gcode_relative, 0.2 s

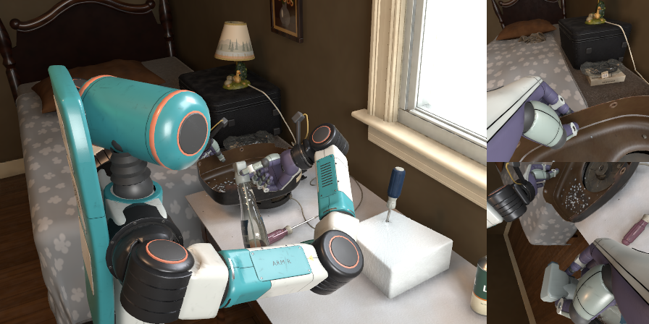R 377 197 957, -99 15 -5, 14 62 -78, 14, tips 11 24 121, 16 72 123, 7 33 75, -8 29 68, -17 31 60. L 448 562 822, 54 4 -84, 8 -100 0, 0, tips 15 -41 122, 21 -57 122, 4 -54 124, -13 -55 120, -28 -54 107. Camera -23 -808 1556, 33 82 -46, 91 -40 -7

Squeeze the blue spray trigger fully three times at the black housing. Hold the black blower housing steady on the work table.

T1 G91 G1 X1.5 Y2.3 Z-0.4 A0.0 B0.0 C0.4 S0.0
T1 M100 (middle) 0.0 -0.5 -2.0
T1 M100 (ring) 0.9 -0.2 -1.0
T1 M100 (little) -0.9 0.0 -1.2
T2 G91 G1 X-1.5 Y2.8 Z0.1 A0.0 B0.0 C0.2 S0.0
T2 M100 (thumb) -0.5 1.1 0.4
